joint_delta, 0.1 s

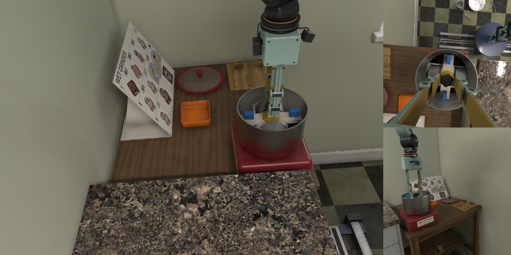R joints -34 39 109 0 32 -53, 634 412 230, -1 0 -100, -100 6 1, 49. Torso joints 242. Camera -89 592 850, 72 6 -69, -1 -100 -10

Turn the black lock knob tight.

R499500500497500303500
